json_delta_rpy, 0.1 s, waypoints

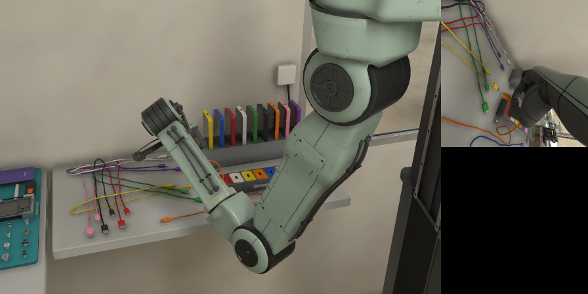R 318 -472 945, -48 -10 -87, 16 -99 2, 0, tips 23 48 129, 25 62 131, 8 55 75, -13 52 67. Camera 285 672 1612, -2 -88 -47, -100 2 -1

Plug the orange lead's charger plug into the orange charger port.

{"arm": {"position": {"x": -107.6, "y": -43.0, "z": 16.6}, "rotation": {"roll": -7.1, "pitch": 22.4, "yaw": -4.5}, "thumb": {"thumb_x": 4.5, "thumb_y": 29.4, "thumb_z": -21.4}, "index": {"index_x": 6.5, "index_y": -26.5, "index_z": -22.4}, "middle": {"middle_x": 0.0, "middle_y": -0.1, "middle_z": -1.1}, "ring": {"ring_x": -0.1, "ring_y": 0.9, "ring_z": -0.6}}}
